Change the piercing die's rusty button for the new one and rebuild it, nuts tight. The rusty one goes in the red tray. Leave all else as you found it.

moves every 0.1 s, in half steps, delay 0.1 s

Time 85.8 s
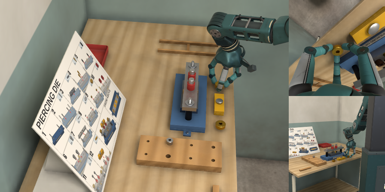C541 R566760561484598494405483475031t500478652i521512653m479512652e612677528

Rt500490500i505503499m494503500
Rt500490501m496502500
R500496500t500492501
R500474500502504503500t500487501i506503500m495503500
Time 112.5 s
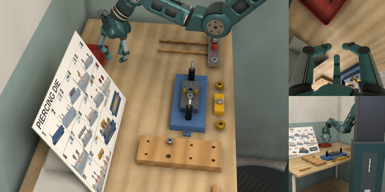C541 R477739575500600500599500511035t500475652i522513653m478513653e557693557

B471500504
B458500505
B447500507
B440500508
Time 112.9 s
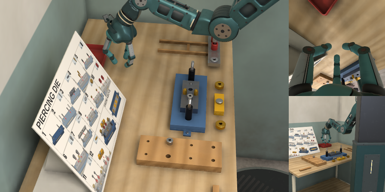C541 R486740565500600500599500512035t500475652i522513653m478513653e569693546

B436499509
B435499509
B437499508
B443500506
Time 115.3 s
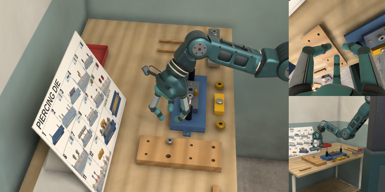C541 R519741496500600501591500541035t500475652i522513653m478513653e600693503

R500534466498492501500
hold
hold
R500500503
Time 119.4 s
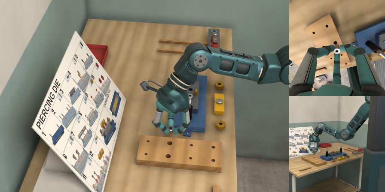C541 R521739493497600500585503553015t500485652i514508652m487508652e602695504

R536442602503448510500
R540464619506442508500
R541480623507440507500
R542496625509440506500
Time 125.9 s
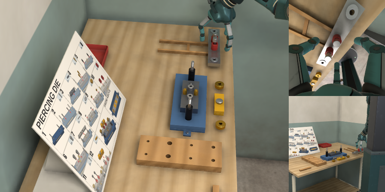C541 R570750617500600500599500488104t500440652i552530652m448530653e620683558

R492530499
R493538497500498500500
R497538500501498502500
R498524501
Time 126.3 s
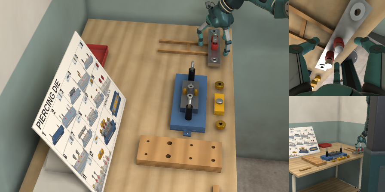C541 R569757616500600500599500490104t500440652i552530652m448530653e619680560

R501510502
R500500500500500500500
Rt500505500i497498500m502499500
Rt500510500i492495500m507496500
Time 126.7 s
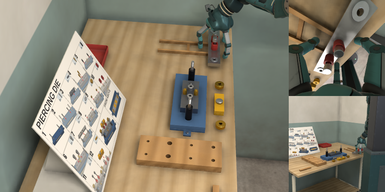C541 R569759616500600500599500490103t500441652i551530652m448530653e618679561

R500500500t500513500i489494500m510494500
Rt500508500i489494500m510494500
Rt500507500i490494500m510494500
Rt500510500i490494500m510494500
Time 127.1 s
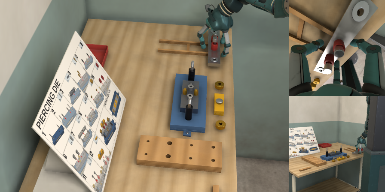C541 R569759616500600500599500490076t500453653i539522652m459524653e618679561

Rt500512500i490494500m511494500
Rt500512500i490494500m511494500
Rt500505500i490494500m511494500
Rt500499499i489494499m499500499
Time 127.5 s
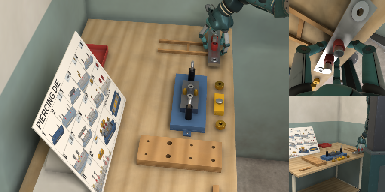C541 R569759616500600500599500490058t500462653i532518653m468518654e618679561

Ri488493499
Ri487492499
Ri486492499
Rt500506499i491495496m507496499
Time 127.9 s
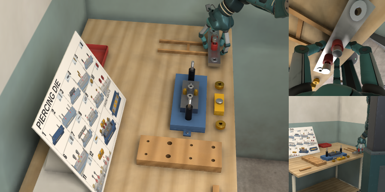C541 R570759617500600500599500490056t500459653i526515655m467519652e618679561

Rt500519495i480488489m521488493
Rt500529490i469482479m532482485
Rt500532488i467480477m529483484
Rt500533487i471482481m523486487
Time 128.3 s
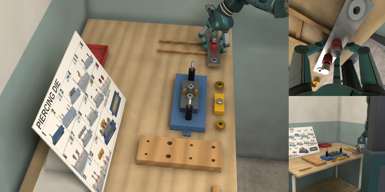C541 R569759616500600500599500490042t500457652i519511651m480512649e619680561

Rt500533488i476484484m516489491
Ri477484485m515489492
Ri478483485m515488492
R497494500i478482485m515488492
R497488500i478482484m514487491
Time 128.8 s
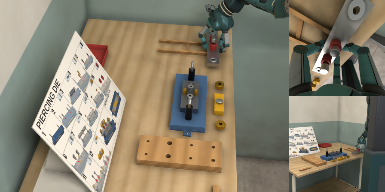C541 R569759616499600500599501490042t500457652i519511650m480511649e619680561

R497480500i479481485m514486491
R497472500i480480485m513486491
R500462503i480479485m513485491
R501458502i481479485m512485492
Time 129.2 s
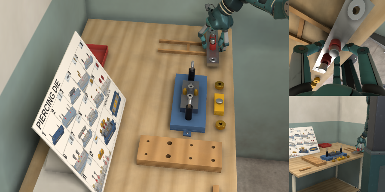C541 R569757616500600500600500490041t500457653i518511650m480511649e619682559

R501460502i481479485m512485492
Ri482479486m511485492
Ri482478486m511485492
R499492498i483478486m510484493
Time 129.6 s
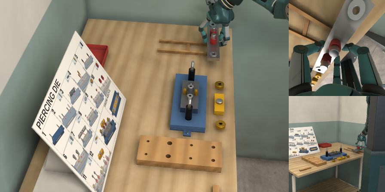C541 R569752617500600500599500490041t500457653i518511650m480511649e620682558

Ri483478486m510484493
Rt500534487i484477486m509484492
Ri484477486m509484492
R502490499i485477486m508484492
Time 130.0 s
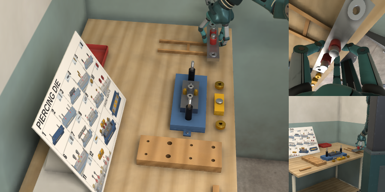C541 R569752617501600500599499490042t500457652i518511650m480511649e619682558

Ri485476486m507484493
Ri486476487m507484494
R500490497i486476487m506483494
Ri486476487m506483494
R497476492i486476487m505482494
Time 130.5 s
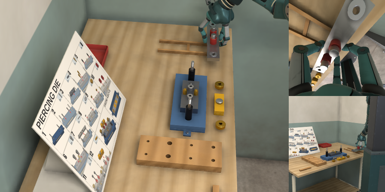C541 R569751616501600500599499490042t500457652i519511650m480512649e620683558

R493448480i487477488m505482494
R487426460i487477488m505482494
R480426438500500503500i487477488m504481494
R475438420500502503500i487477488m504481494
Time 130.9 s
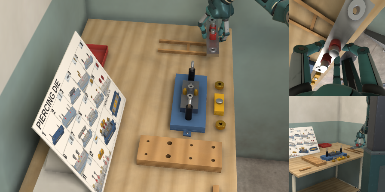C541 R565740607500600500599500490042t500457652i519511650m480512649e620688552

R472450412i487477488m504481494
R469458409i487477488m504481494
R469466409500500503500i487477488m504481494
R469472409i487477488m504481494
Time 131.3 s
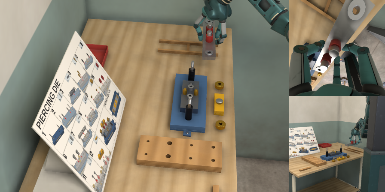C541 R560734591499600500599501489042t500457652i519511650m480512649e620695541

R470476406500502503500i487477488m503481494
R469478404i487477488m503481494
R469480404i487477488m503481494
R468482407498500504500i487477488m503481494
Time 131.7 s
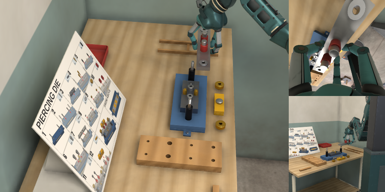C541 R552731569499600500599501488042t500457652i518511650m480512649e619699531

R468486407i487477488m503481494
R470490406t500535486i487477488m503481494
R470490406500502503500i487477488m503481494
R470494410i487477488m503481495
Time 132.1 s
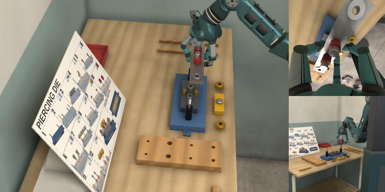C541 R546730552498600499599502487042t500457652i519511650m480512649e618701522

R472500417i487478488m503481495
R479502436i487478488m503481495
R491500467i487478488m503481495
R500494493i487478488m503481495
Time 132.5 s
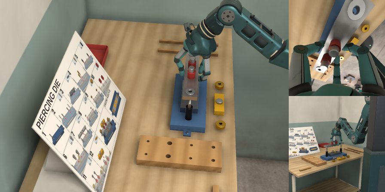C541 R541732539498600499599502487042t500457652i519511650m480512649e617702517

Ri487478488m502481495
R503490500500500503500i487478488m502481495
Ri487478488m502481495
R502490499500500503500i487478488m502481495
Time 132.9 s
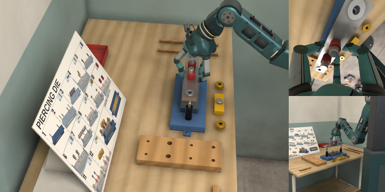C541 R542732539497600499599502487042t500457652i519511650m480512649e617702517

Ri486478488m502481495
Ri487478488m502481495
Ri487478488m502481495
R503494500500500503500i487478488m502481495
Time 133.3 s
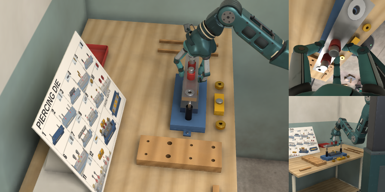C541 R541732539497600499599503487042t500457652i519511650m480512649e617702517

R506500501498500504500i487478488m502481495
R508502501498500504500i487478488m502481495
Ri487478488m502481495
Ri487478488m502481495
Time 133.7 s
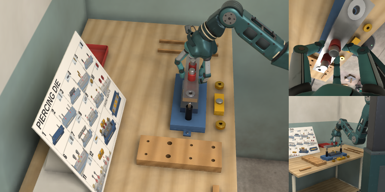C541 R542734540496600498599504487042t500457652i519511650m480512649e619703517

Ri487478488m502481495
Ri487478488m502481495
Ri487478488m502481495
R503492500i487478488m502481495
R503496500i487478488m502481495
R503500500i487478489m502481495
R503504498499500506500i487478489m502481495
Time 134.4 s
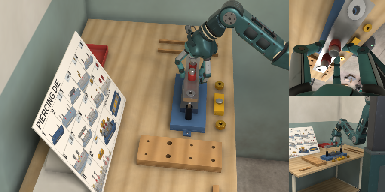C541 R542734540496600497599504487042t500457652i519511650m480512649e619703517

R506506498500500510500i487478488m502481495
R507504500501500512500i487478488m502481495
R506498501i487478488m502481495
R504494499i487478488m502481495
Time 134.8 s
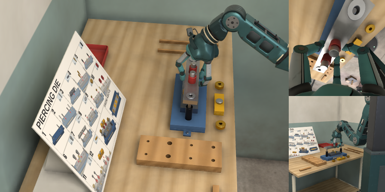C541 R542737540491600498599509487042t500457652i518511650m480512649e623704516

Ri487478489m502481495
Ri487478489m502481495
R504494499i487478488m502481495
R505498497i487478488m502481495
R505504497i487478488m502481495
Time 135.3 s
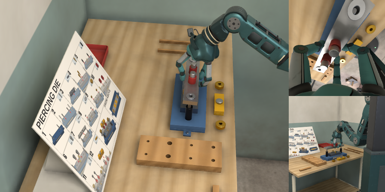C541 R542737540490600498599509487042t500457652i518511650m480512649e623705515

R505508497i487478489m502481495
R504508499i487478489m502481495
R504508499i487478489m502481495
R504506499i487478489m502481495
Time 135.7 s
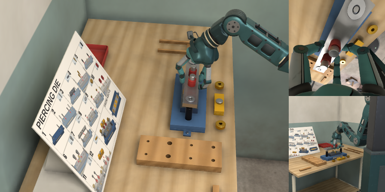C541 R542740539490600498599509487042t500457652i518511650m480512649e624705515

Ri487478489m502481495
R504504499i487478489m502481496
Ri487478489m502481496
Ri487478489m502481496
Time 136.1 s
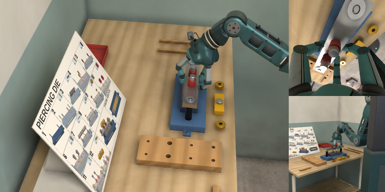C541 R542740539490599498599510487041t500457652i518511650m480511648e624705515

R504498499i487478489m502481496
R506486501i487478489m502481496
R506480501498500501500i487478489m501481495
R506480501500500503500i487478489m502481495
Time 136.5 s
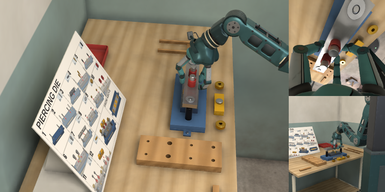C541 R542740540491600497599509487041t500457652i518511650m480511649e624705515

R506484501i487478489m502481495
R504494499i487478489m502481495
R504500499i488478489m502481495
R504506499i488478489m502481495
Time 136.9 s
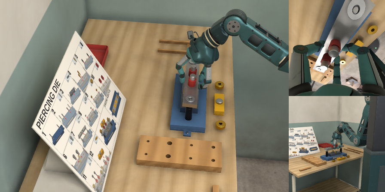C541 R542740540490599497599510487041t500457652i518510650m480511649e624705515

R504506499i488478489m502481495
Ri488478489m502481495
Ri488478489m502481495
Ri488478489m502481495
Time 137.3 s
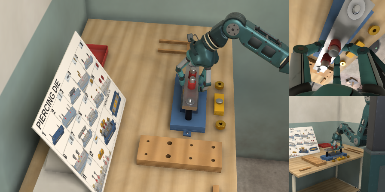C541 R542742540490599497599510487041t500457652i518510650m480511649e625705515

Ri488478489m502481495
R504492499500500500500i488478489m502481495
R503494500498500497500i488478489m502481495
R502496499498500494500i488478489m501481495
R500498500499500496500i488478489m502481495
R500506500499498496500t500520494i492489495m501490498
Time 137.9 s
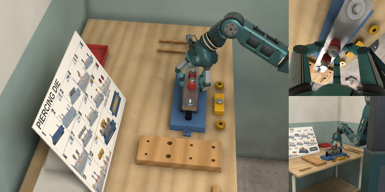C541 R542743540494600496599505487041t500457652i518510650m480511649e623704516

Rt500502500i499499500m500499500
R502502499500498500500t500499500i501500500m499500500
R500502500t500499500i502501500m498501500
Ri502501500m498501500
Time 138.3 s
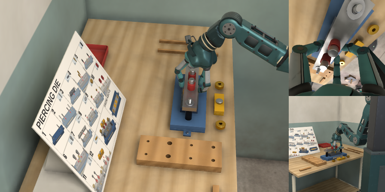C541 R543743539495600496599505488044t500454653i519511650m480512649e622704516

R500500500t500499500i503502500m497502500
Rt500493500i513507501m486508502
Rt500486500i526515501m479512503
Rt500483500i528516501m477513503
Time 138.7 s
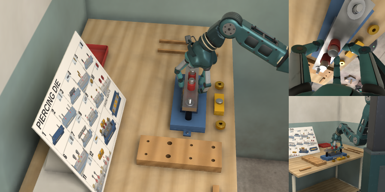C541 R543743539495600496599505488060t500449653i526515651m472516650e622704516

Rt500486500i522512501m481511502
Rt500494500
R500500500t500499500m494504500
Rt500503500i501501500
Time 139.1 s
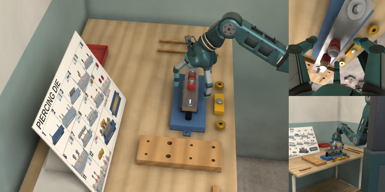C541 R543743539495600496599504488106t500434653i552530652m450529653e622704516

Rt500504500
Rt500505500
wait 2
R500492500e500492500
R500478500e500476500
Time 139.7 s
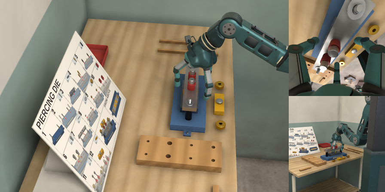C541 R543743540495600496599504488104t500439653i552530652m448530653e622704516

R498460501e500462500
R500448500e498456501
R500446500e498456501
R500452500e498456501
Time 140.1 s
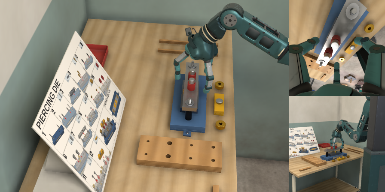C541 R543733540495600496599505488104t500439653i552530652m448530653e622695516

R500458500e500458500
R500460500e500458500
R500462500e503458500
R500474500e504462499
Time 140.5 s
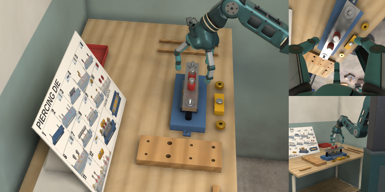C541 R542724540495600496599505488104t500439653i552530652m448530653e622686516

hold
hold
hold
hold
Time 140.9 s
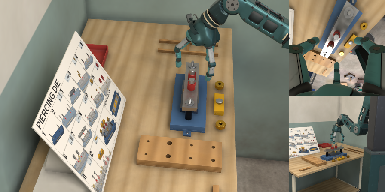C541 R543723540495600496599504488104t500439653i552530652m448530653e622684516

hold
R520494515510500532500t500504500i496498500m504498500
R541492530523498560500t500509500i491495500m508495500
R554496535531480557500t500511500i489494500m510494500
R549500534536458536500t500508500i489494500m510494500
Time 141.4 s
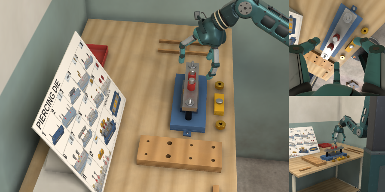C541 R548722544467594507594534496088t500447653i545526652m455526653e641689510

R537506530540438518500t500505500i490494500m510494500
R523512525546426506500t500508500i490494500m510494500
R516514523552416500500t500512500i490494500m511494500
R518514522555412495500t500512500i490494500m510494500
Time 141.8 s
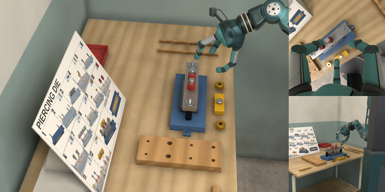C541 R554724549454588515583536544066t500455653i534520652m465520653e646690509

R521512519556410492500t500512500i496497500m505497500
R522514517556412489500t500506500i496498500m504498500
R519516516560414487500t500501500i499499500
R516518516560414484500t500504499i493496498m507496498
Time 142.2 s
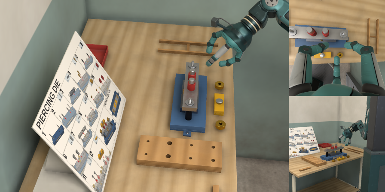C541 R558726553448583519539503592047t500468653i527516652m473516653e641689514

R513520515560414481500t500502500i499500500m501500500
R513520515559414480500
R515524514559414480500
R515526514559416480500
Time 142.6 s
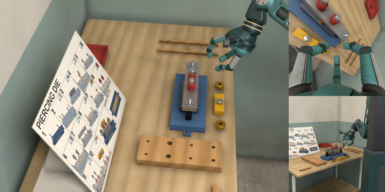C541 R561731557445581522470457585043t500470653i526515652m475515652e637688517

R515530511560416477500
R513532511559416475500
R511538512550414467500
R509544513540414459500
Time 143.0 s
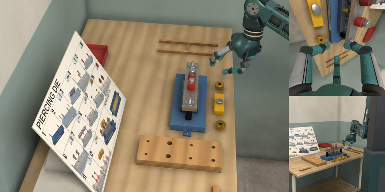C541 R564737559445581522428441538043t500470653i526515652m474515653e635688515

R507548513521422450500
R503552510503434446500
R499546508487458450500
R498538504481482460500
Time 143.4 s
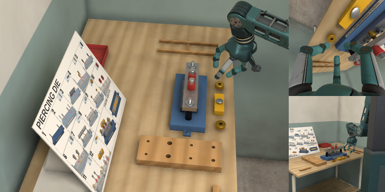C541 R566748561468594507406469487043t500470653i526515652m474515653e622682522

R498520501484496474500
R502508499
hold
hold
